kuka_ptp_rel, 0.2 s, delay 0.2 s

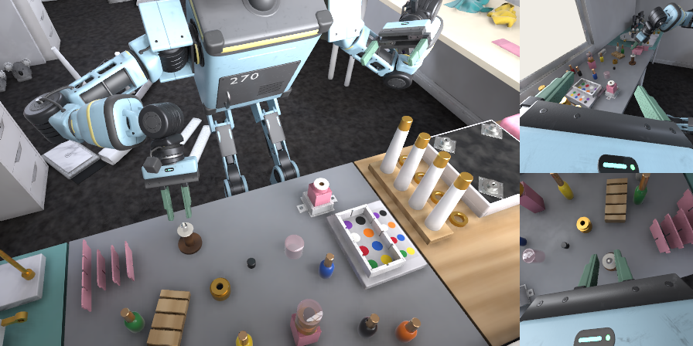R joints 90 71 -53 132 -125 88 66, 499 -339 139, 55 -10 -83, -18 -98 0, 28. L joints 49 48 29 144 -76 76 -22, 375 236 325, 51 -82 -26, -84 -42 -34, 110. Torso joints 333. Base. Camera 951 -308 737, -62 22 -75, 35 94 -2

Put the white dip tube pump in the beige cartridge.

R: PTP_REL {A1 0.02, A2 -0.05, A3 -0.03, A4 -0.06, A5 -0.01, A6 0.01, A7 -0.02}
L: PTP_REL {A1 0.00, A2 -0.01, A3 -0.05, A4 -0.05, A5 -0.02, A6 -0.01, A7 -0.05}
